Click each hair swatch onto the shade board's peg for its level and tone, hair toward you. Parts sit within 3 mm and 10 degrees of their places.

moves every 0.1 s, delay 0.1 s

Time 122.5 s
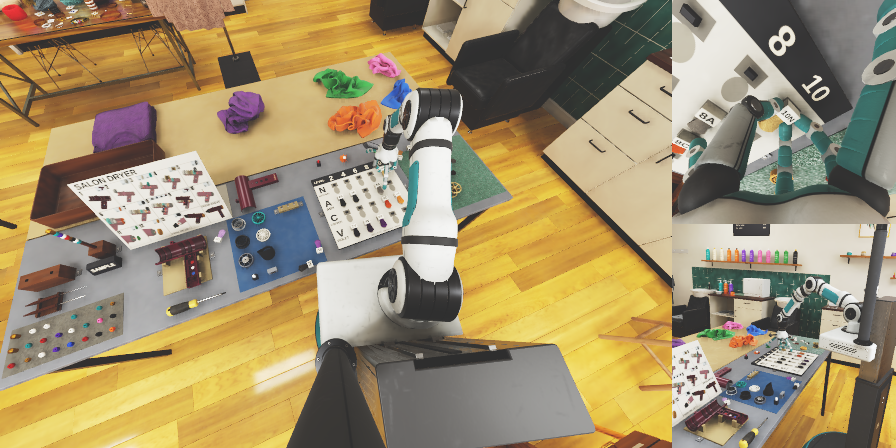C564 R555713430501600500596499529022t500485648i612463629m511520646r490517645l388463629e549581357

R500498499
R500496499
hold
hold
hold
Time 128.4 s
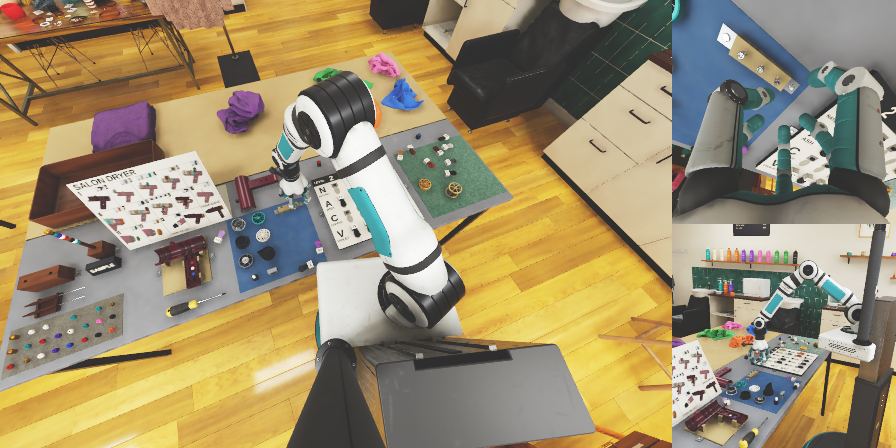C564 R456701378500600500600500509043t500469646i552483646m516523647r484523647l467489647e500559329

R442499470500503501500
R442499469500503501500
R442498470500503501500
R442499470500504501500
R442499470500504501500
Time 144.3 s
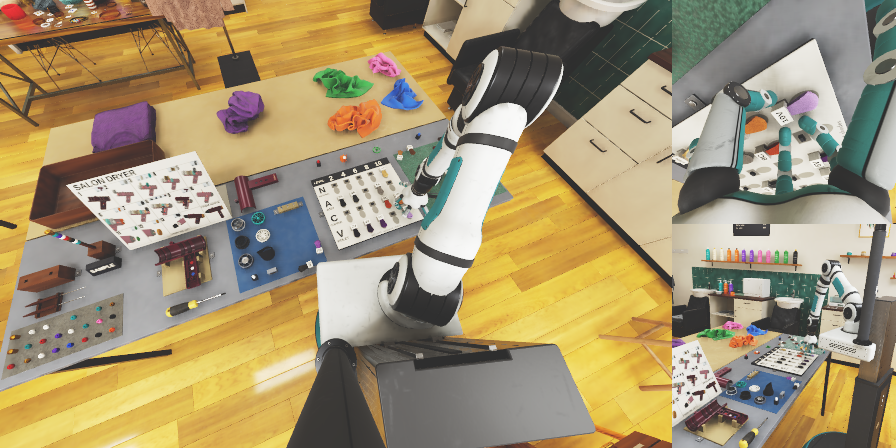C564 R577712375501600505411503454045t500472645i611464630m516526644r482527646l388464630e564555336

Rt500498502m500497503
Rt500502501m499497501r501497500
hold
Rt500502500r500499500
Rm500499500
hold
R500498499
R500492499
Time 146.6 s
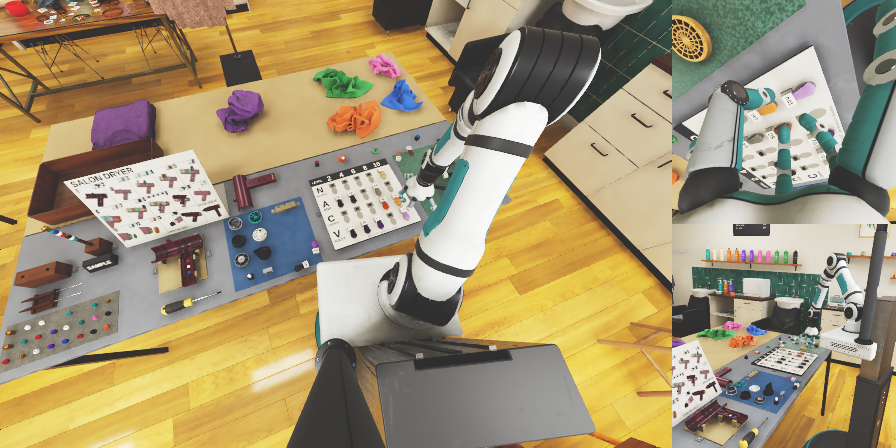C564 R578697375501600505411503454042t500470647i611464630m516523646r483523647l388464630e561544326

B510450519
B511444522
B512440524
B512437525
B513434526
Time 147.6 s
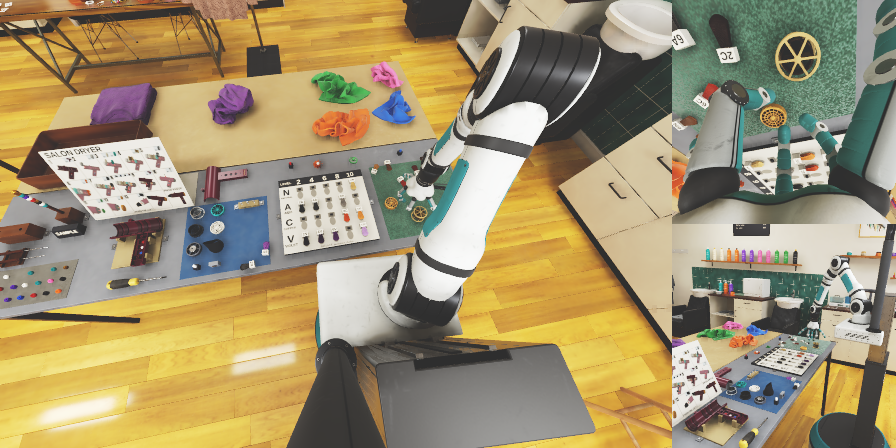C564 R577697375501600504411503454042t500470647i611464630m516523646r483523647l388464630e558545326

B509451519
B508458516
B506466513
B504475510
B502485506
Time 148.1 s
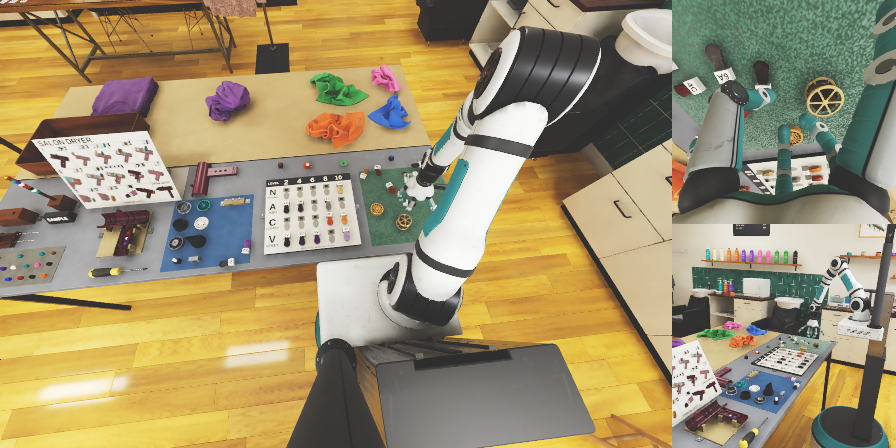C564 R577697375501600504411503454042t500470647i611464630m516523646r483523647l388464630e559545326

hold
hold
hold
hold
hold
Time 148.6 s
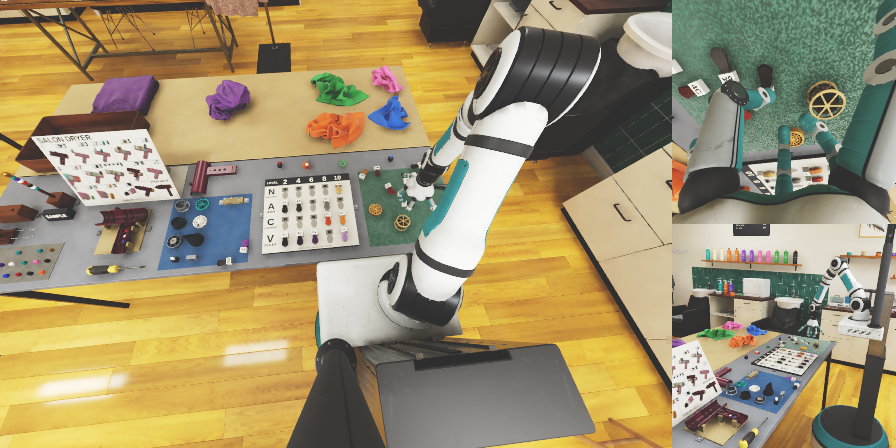C564 R577697375501600505411503454042t500470647i611464630m516523646r483523647l388464630e561544327

R497500507500501500500
R491501517499502500500
R485502528499503500500
R480503537499503501500
R476506546499504501500
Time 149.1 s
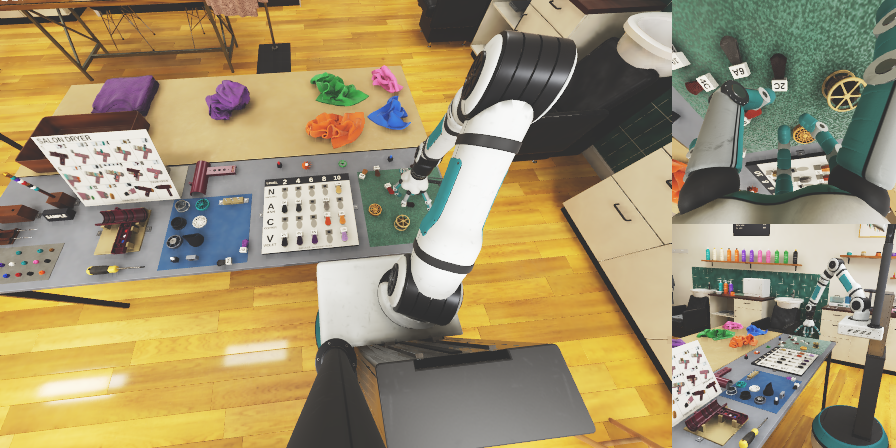C564 R572698384501600503410503457042t500470647i611464630m516523646r483523647l388464630e559547330

R475508550499505501500
R477509544499505501500
R482508534499504501500
R488507522
R493505513500501500500
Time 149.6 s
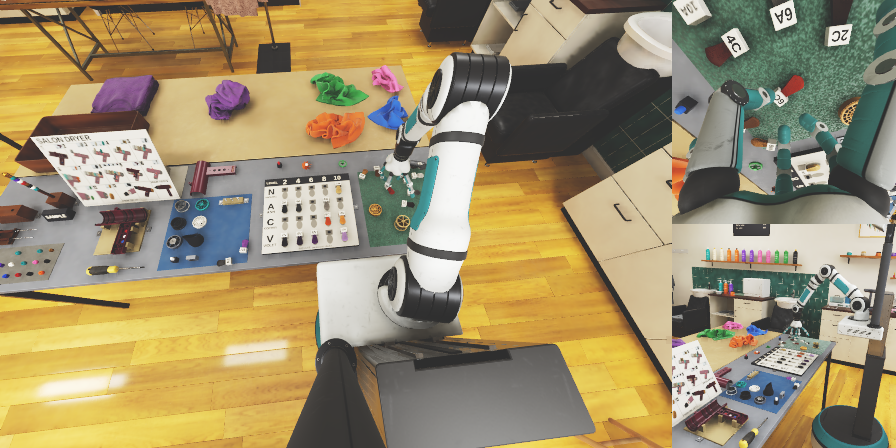C564 R561703406500600500407500465042t500470647i611464630m516523646r483523647l388464630e553559343

R497502506
hold
hold
hold
hold
R502507496501496501500
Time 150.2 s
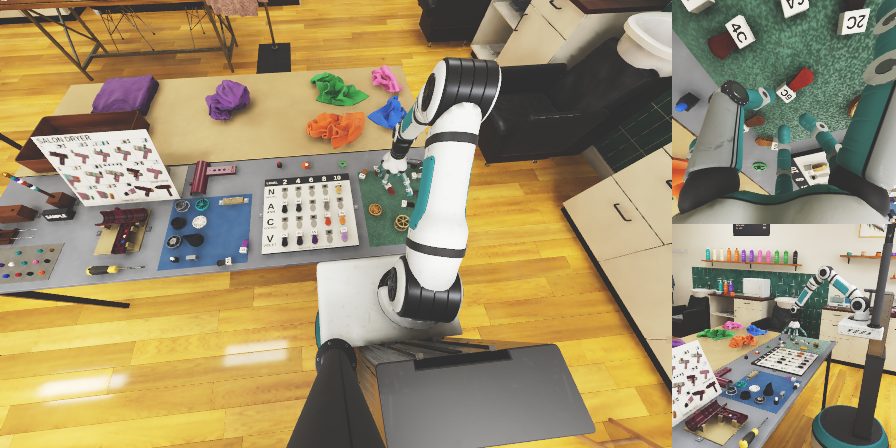C564 R559704409500600500406500465042t500470647i611464630m516523646r483523647l388464630e552562345

R504515493501493501500
R504519493500493500500
R503518495500495500500
R502515498
R501511499
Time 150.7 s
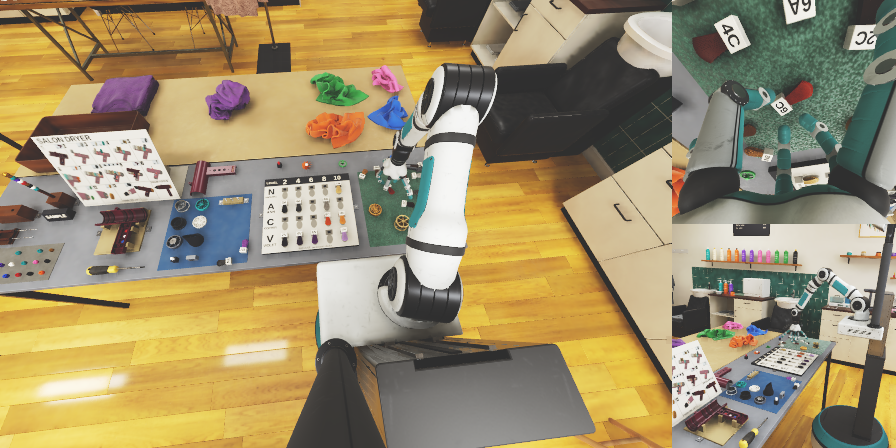C564 R560712407500600500410500456042t500470647i611464630m516523646r483523647l388464630e553566347

R501506499
R500503499
hold
R500499499
hold
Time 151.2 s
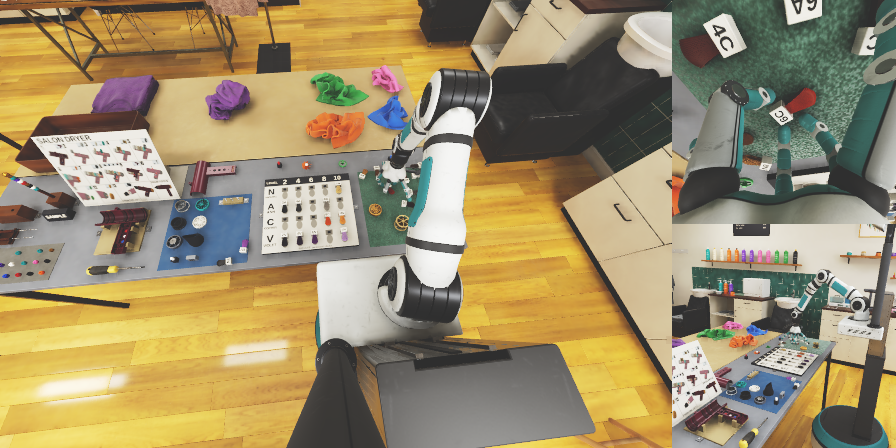C564 R561715407500600500410500456042t500470647i611464630m516523646r483523647l388464630e553568349

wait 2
Rt500513503m495492501r505492501
Rt500519498m492488497r508488496
Rt500522495m491488496r509487495
Rt500528486m490486492r511486491
Rt500528485m489485490r511485490
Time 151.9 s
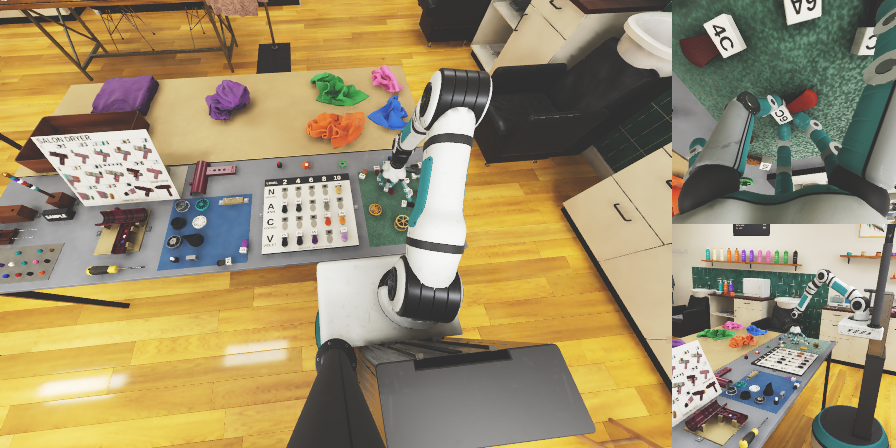C564 R561715407500600500410500456024t500481648i611464630m511516646r487518647l388464630e553568349

Rm489484489r510483490
Rt500524486r510481489
Rm490482488
hold
hold
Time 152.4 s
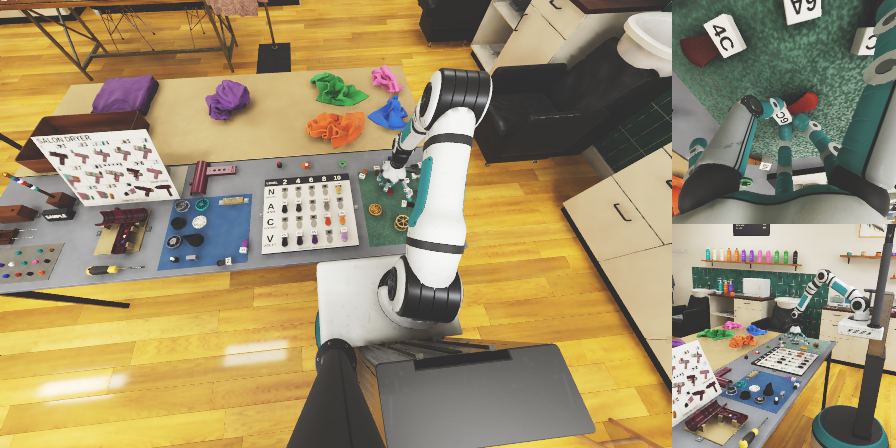C564 R561715407500600500410500456023t500485648i611464630m510517646r488519647l388464630e553568349

R501493499
R500486499
R498477498
R494470496
R482467490500501500500
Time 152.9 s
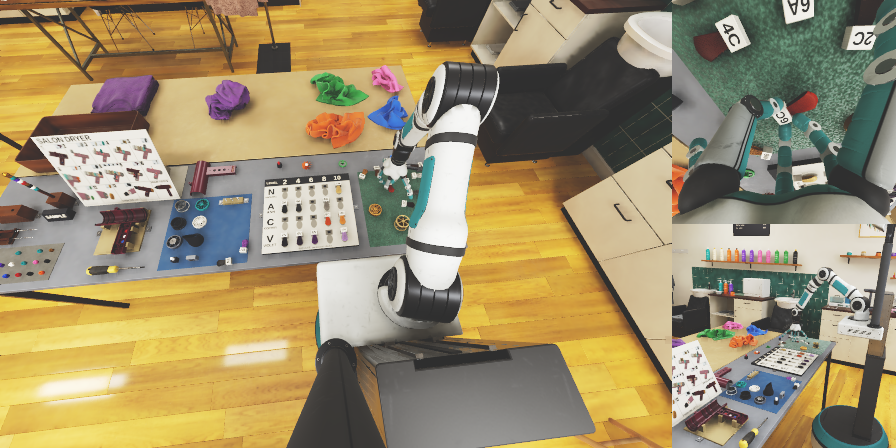C564 R560708406500600501410500456023t500485648i611464630m510517646r488519647l388464630e553564346

R467470483499503500500
R453480476499504500500
R445490472499504500500
R441496470499505501500
R440499469499505501500
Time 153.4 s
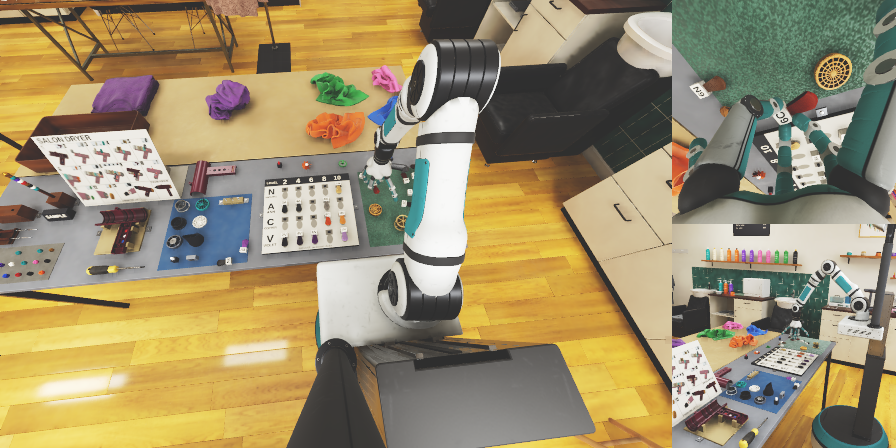C564 R538697395500600500408500462023t500485648i611464630m510517646r488519647l388464630e542552337

R441499469499505501500
R441499469499505501500
R441499470499505501500
R441500469499505501500
R441499469499505501500
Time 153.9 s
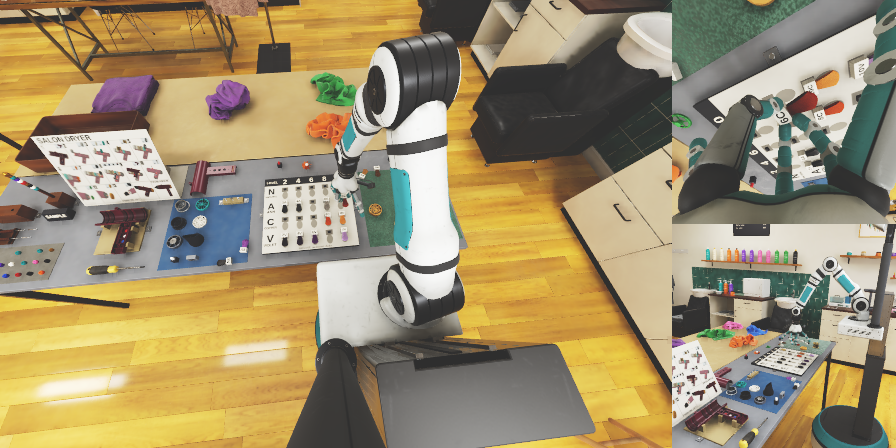C564 R505697378500600498404499471023t500485648i611464630m510517646r488519647l388464630e525548330

R443499471499505501500
R451499475499504502500
R461499480499503502500
R474499486500502501500
R484499491
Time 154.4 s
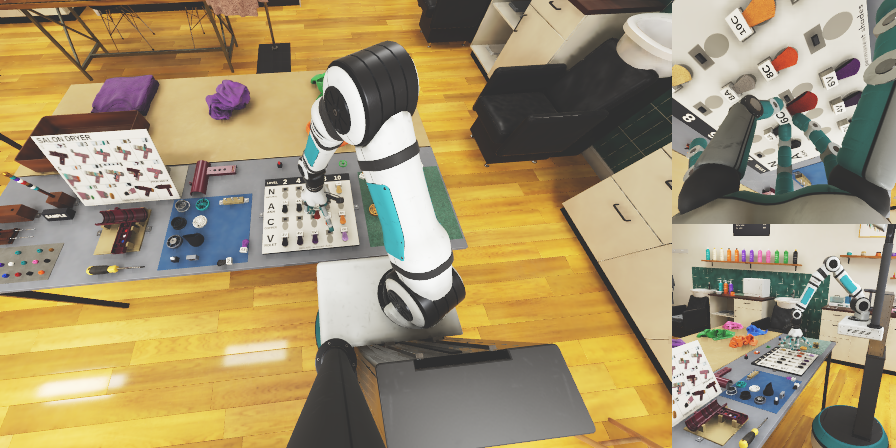C564 R479697365499600498402498478023t500485648i611464630m510517646r488519647l388464630e511547323

R493499496500501501500
hold
hold
hold
hold
R501505500
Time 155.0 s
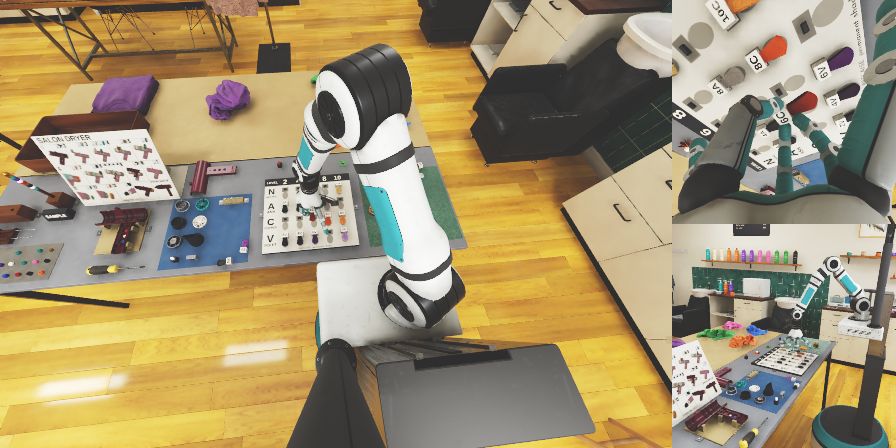C564 R476697364498600498402498480023t500485648i611464630m510517646r488519647l388464630e509548322

R500511501500499500500
R500513502
R501511502
R502507501
R501503500
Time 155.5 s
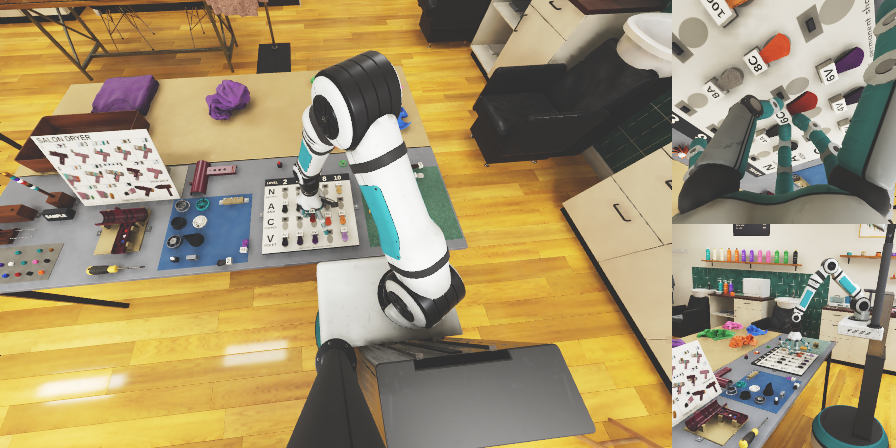C564 R476703365498600497402498479023t500485648i611464630m510517646r488519647l388464630e507551325

R501501499
R501500499
hold
hold
hold
R501506499500499501500
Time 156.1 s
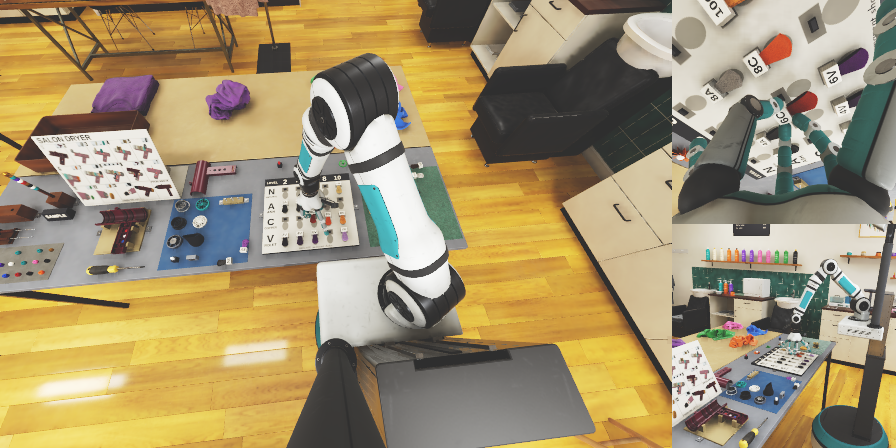C564 R476704365498600498402498479023t500485648i611464630m510517646r488519647l388464630e506552326

R501512499
R501513499
R501510499
R501507499
R501505500
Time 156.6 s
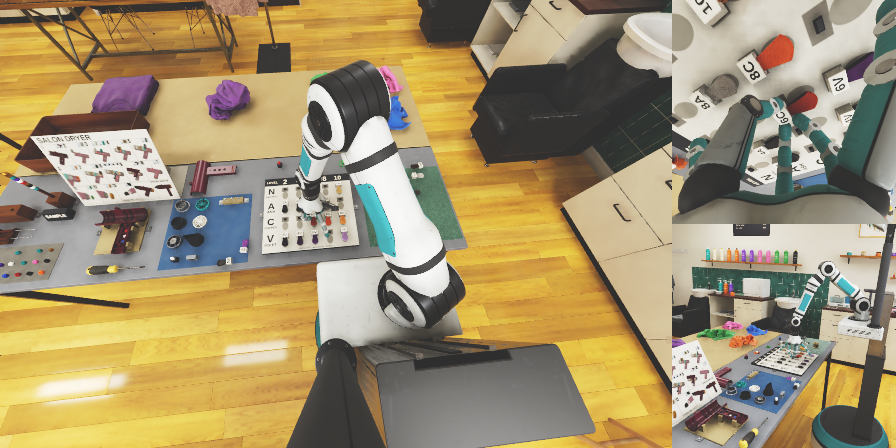C564 R476710365498600497403497478023t500485648i611464630m510517646r488519647l388464630e505556328

R501504499
R501505499
R501507499
R501510499
R501513499
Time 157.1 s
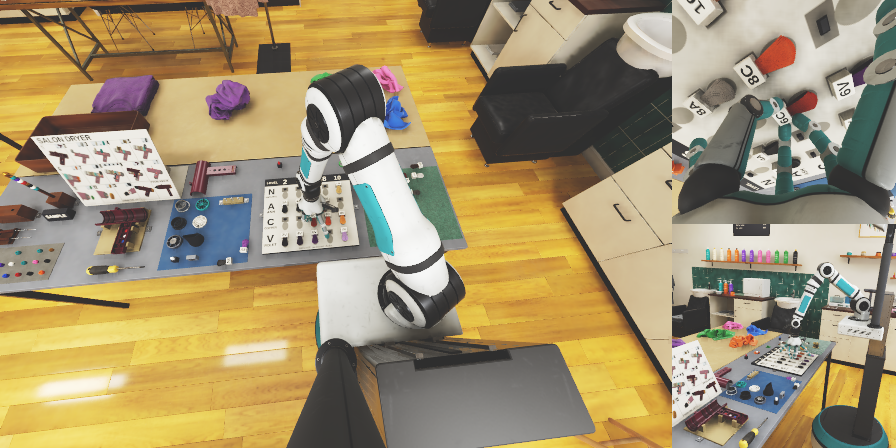C564 R476712365497600498403497478022t500485648i611464630m510517646r488519647l388464630e503558330

R501517499
R501516499
R501514499
R500508499
R500502499
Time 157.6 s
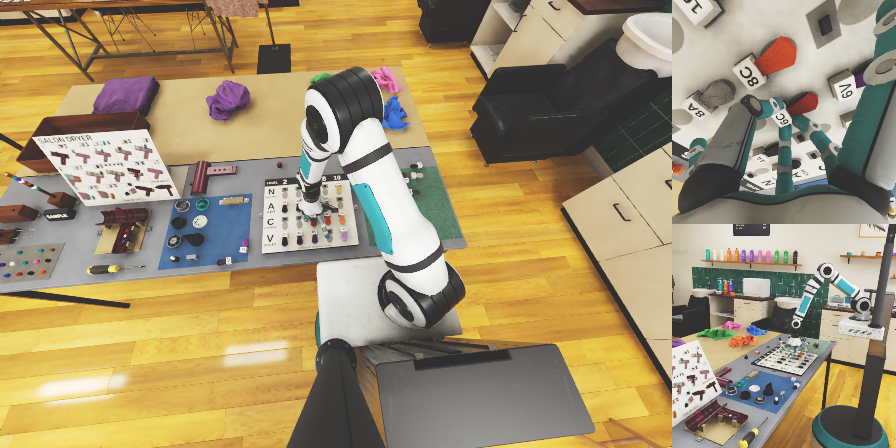C564 R475713366497600498403497478022t500485648i611464630m509517645r488519646l388464630e502559332

R501499499
R501497499
R500497499
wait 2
Rt500496497m505507499r494508500
Rt500488498r495507499
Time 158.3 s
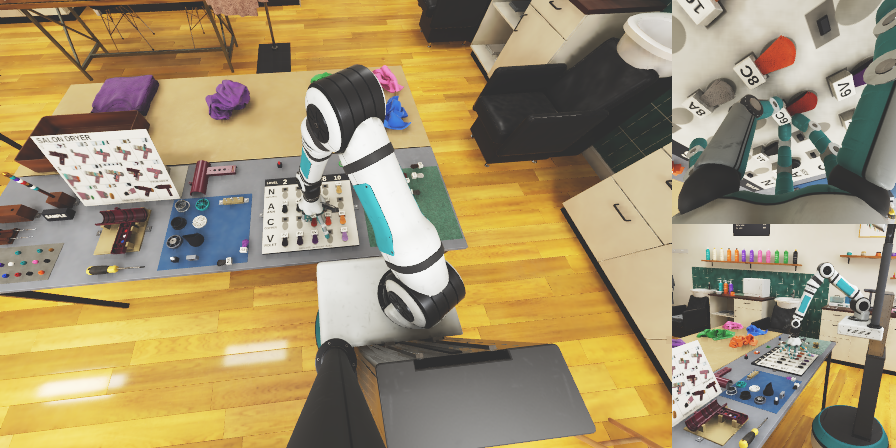C564 R476712365498600497403497478022t500484648i611464630m509517645r488519647l388464630e504558330

Rt500488498m505507499r495508499
Rt500488497m506509500r496506500
Rt500489500m504504502r499500501
Rt500495501m502500502r500498501
Rt500500502r501496501
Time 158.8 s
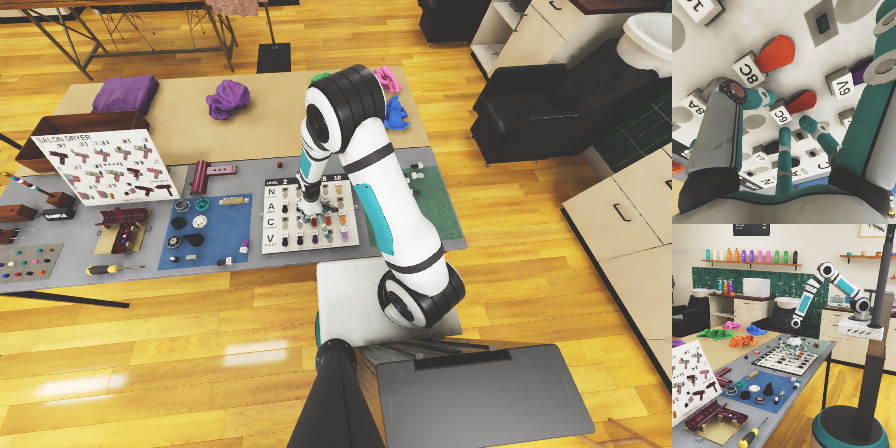C564 R476712365497600497403497478047t500469645i611464630m516526644r482527646l388464630e504558330

hold
Rr501498500
Rt500501500
hold
hold
R501493499
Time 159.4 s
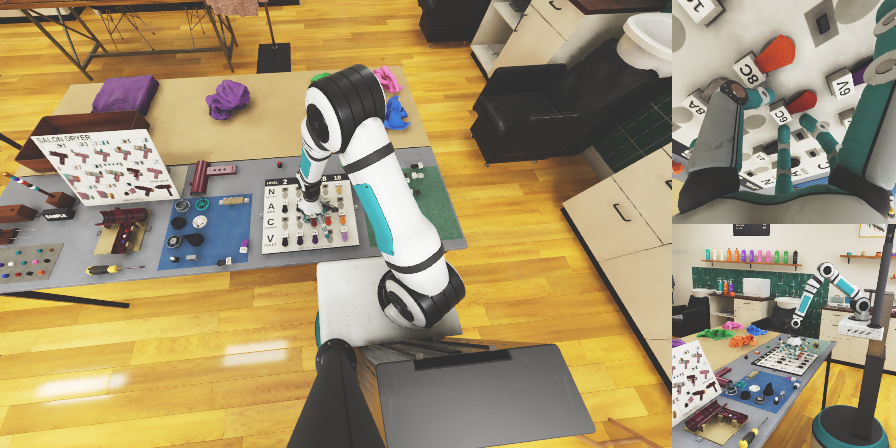C564 R476712365497600497403497478043t500469647i611464630m517524646r483523647l388464630e504558330

R501487499
R497480497
R490477493500501500500
R475480488500503500500
R462486482500504499500
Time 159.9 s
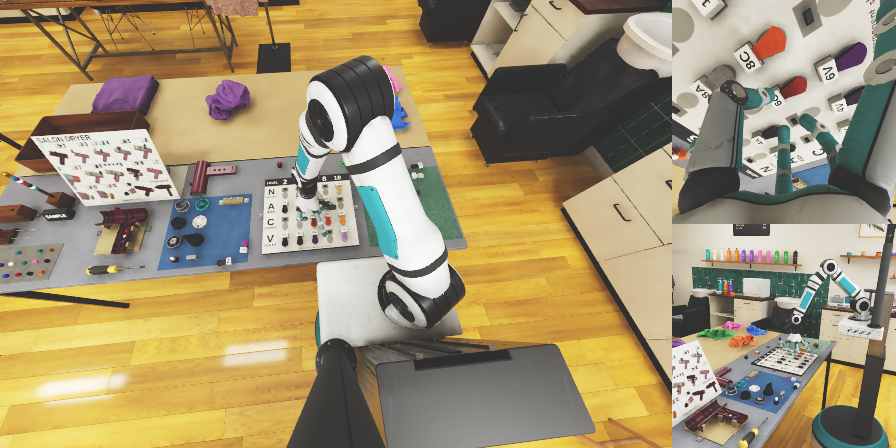C564 R472704363497600498402497479043t500469647i611464630m517524646r483523647l388464630e505553325

R452492477501504499500
R446496475501505500500
R445499473500505500500
R445499473500505500500
R445499474500505500500
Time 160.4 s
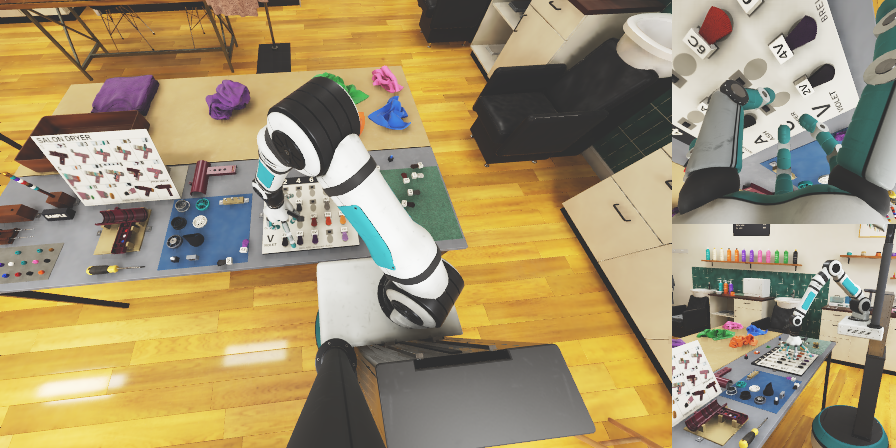C564 R445701351499600499401499488043t500469647i611464630m517524646r483523647l388464630e493554316

R445499474500505500500
R445500474500505500500
R446500474500505500500
R454502478500504501500
R464503483501503501500
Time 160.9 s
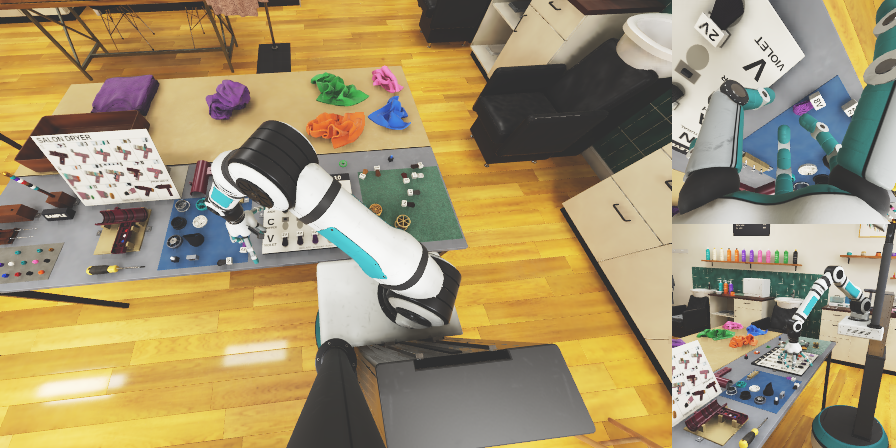C564 R415701337500600500400500497043t500469647i611464630m517524646r483523647l388464630e479563307

R477505489
R487505493500501501500
R496503497
hold
R501499499500500500500
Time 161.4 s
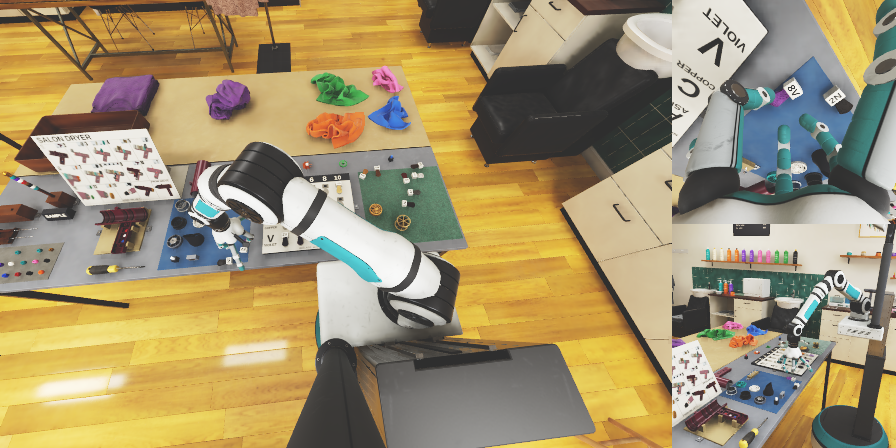C564 R406704333500600500400500500043t500469647i611464630m517524646r483523647l388464630e473569304

hold
hold
R501507495
R501515491
R501519491
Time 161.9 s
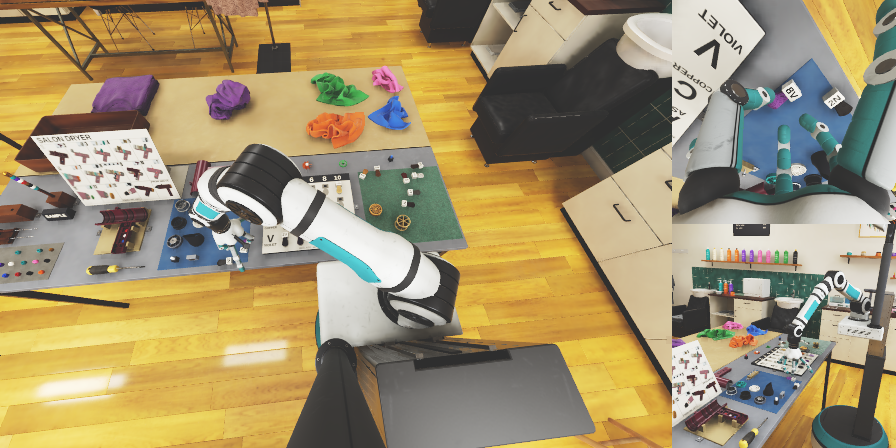C564 R406706331500600500400500500043t500469647i611464630m517524646r483523647l388464630e473570304

R501518494
R502514497
R502510499
R501506500
R501503499
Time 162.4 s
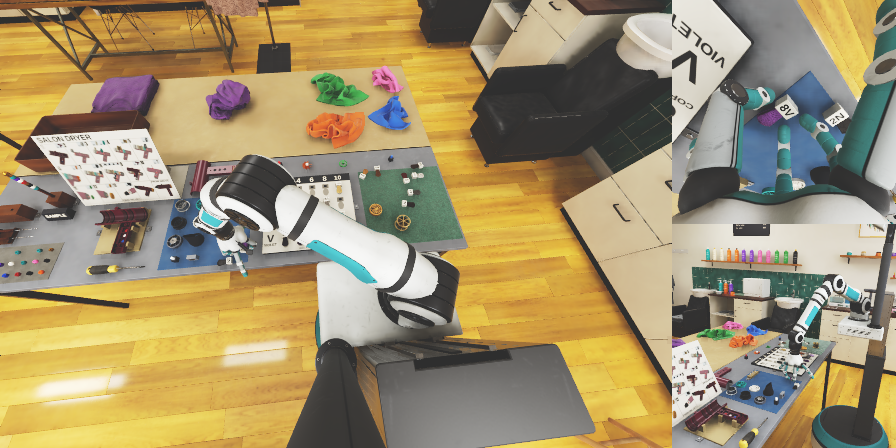C564 R406715329500600500400500500043t500469647i611464630m517524646r483523647l388464630e470575304

hold
R501499499
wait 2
Rt500513503m495492501r505492501
Rt500519498m493489498r509488496
Rt500522495m492488496r510487494
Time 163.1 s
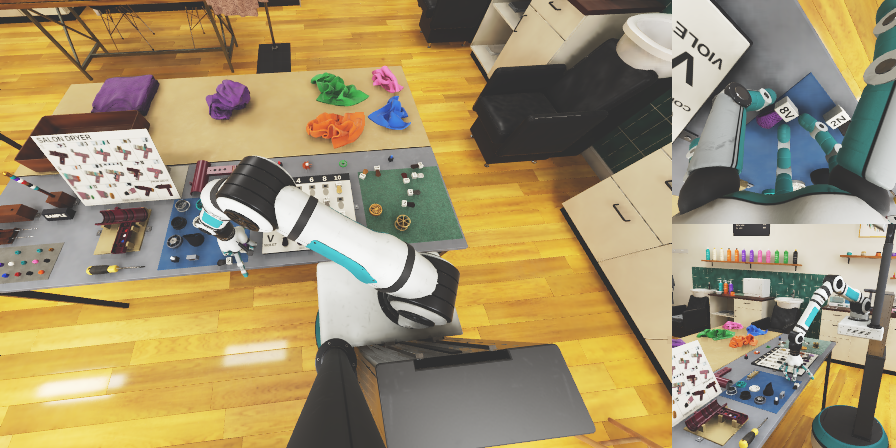C564 R406715329500600500400500500035t500475649i611464630m515521647r485520648l388464630e469576304

Rt500527487m490486493r511486492
Rt500527486m489485490r510485490
Rt500527485r510484489
Rt500527484m490482489r509482488
hold
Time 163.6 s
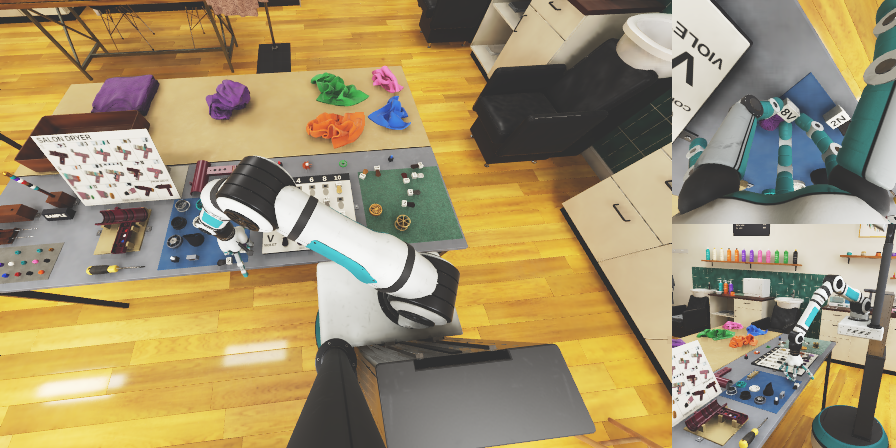C564 R406715329500600500400500500023t500486648i611464630m512520647r490518646l388464630e469576304

hold
R501493500
R502486500
R504478500500503500500
R509474500500509500500
R520474503500520500500
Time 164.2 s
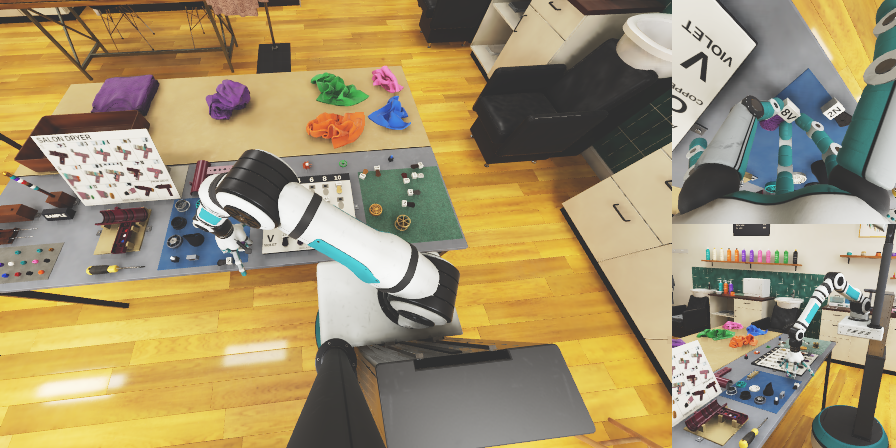C564 R407709329500600500400500504023t500486648i611464630m512520647r490518646l388464630e471572303

R532479506500532500500
R541486508500541500500
R545493508500545500500
R546497508500547500500
R546498508500548501500
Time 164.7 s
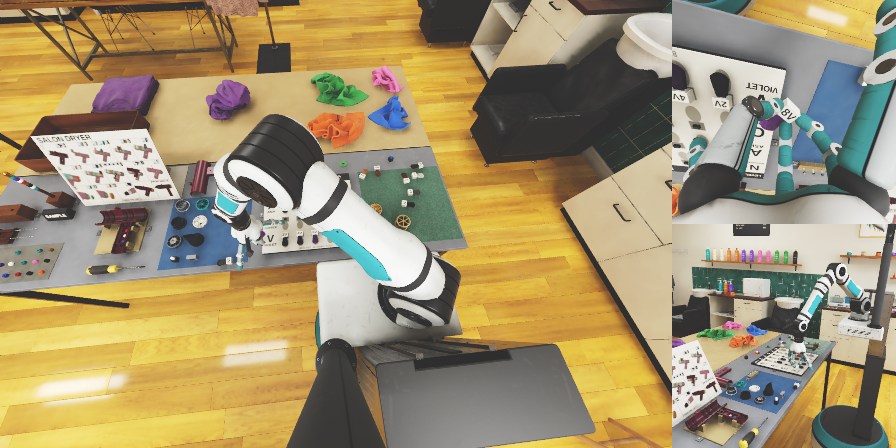C564 R426701333500600500425499566023t500486648i611464630m512520647r490518646l388464630e481559304

R546499508500548501500
R546499508500547500500
R546499509500547500500
R546499509500547500500
R546499508500548500500
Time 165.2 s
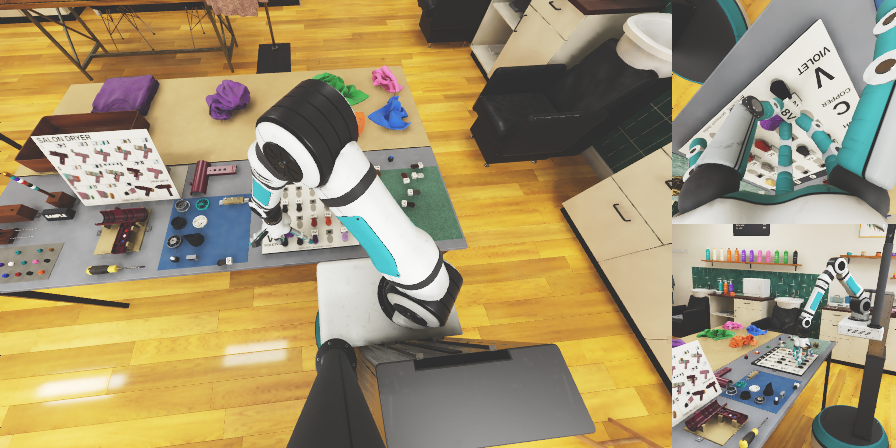C564 R450701338499600501505499600023t500486648i611464630m512520647r490518646l388464630e492550308

R546499508500548500500
R546500508500547499500
R546500508500547499500
R546500508501547500500
R545499508501546500500
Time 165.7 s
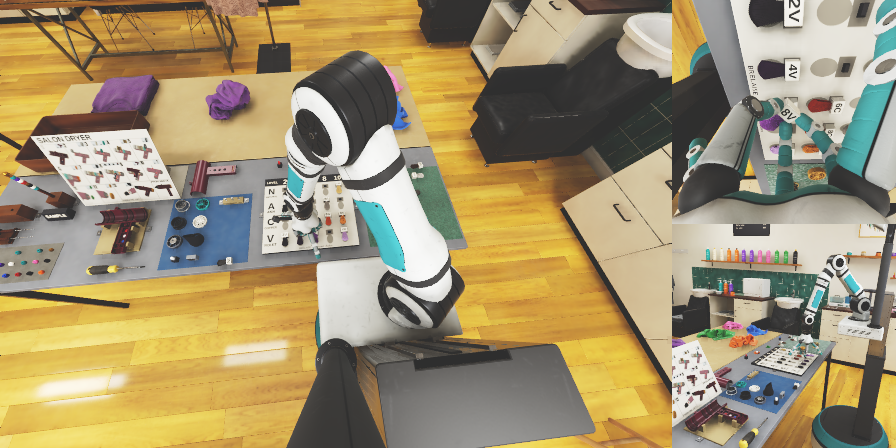C564 R475701343500600501581499559023t500486648i611464630m512520647r490518646l389464630e503545313

R539500507500540499500
R531501505500532499500
R521502503501522499500
R513502502501513500500
R507501500500506500500
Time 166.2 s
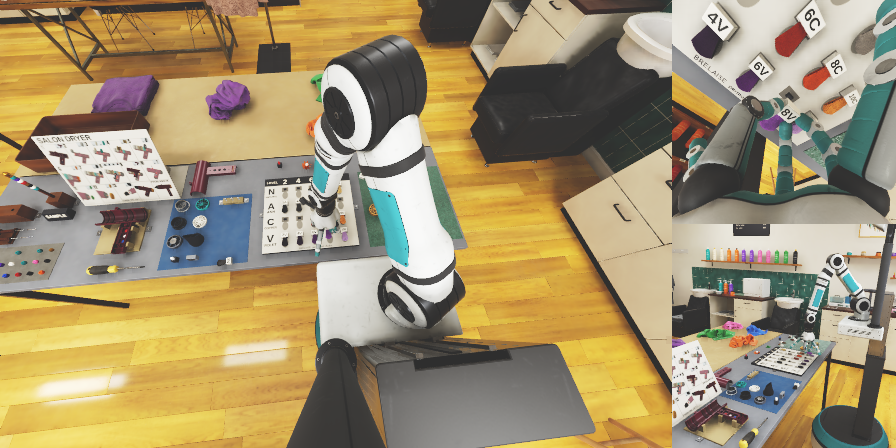C564 R491702347501600502600499502023t500486648i611464630m512520647r490518646l389464630e511543317

hold
hold
hold
hold
R500507499
R500514500499499500500
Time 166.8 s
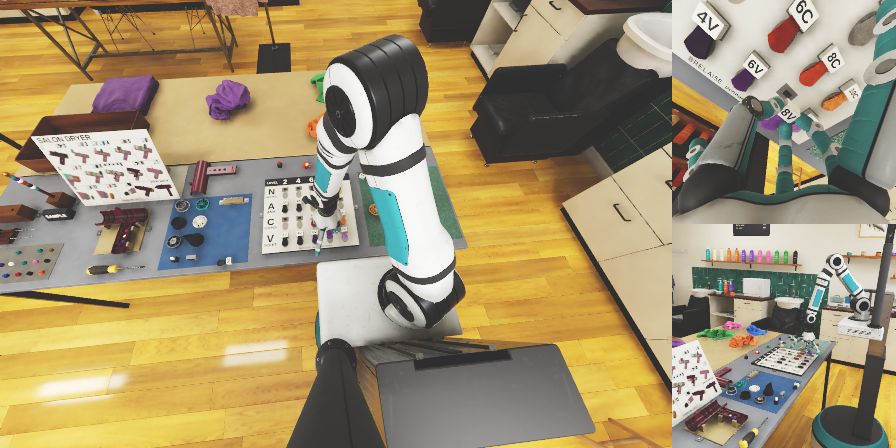C564 R492702347501600501600499499023t500486648i611464630m512520647r490518646l388464630e512544318

R501516500
R501514499
R501510499
R501506499
R501505499
